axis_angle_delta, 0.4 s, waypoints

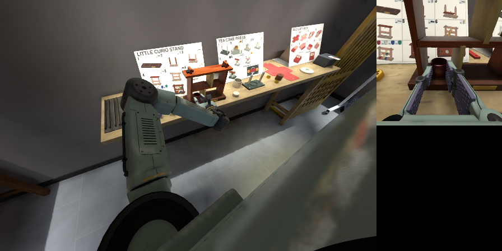R 704 -440 852, 96 -24 -17, -24 -97 0, 30. Base. Camera 221 -43 1328, 54 -36 -76, -55 -83 0

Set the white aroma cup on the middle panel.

position: 1.1 -0.4 0.0; rotation: 0.17 0.55 -0.82 0.1
base: 0.0 0.0 0.0
